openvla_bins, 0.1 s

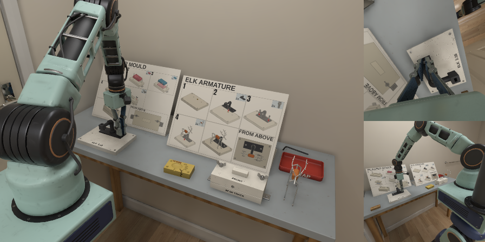R -259 39 1148, -2 88 47, -59 37 -72, 8. Camera 636, 2 -88 -48

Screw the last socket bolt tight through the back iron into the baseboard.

128 128 128 127 165 147 0
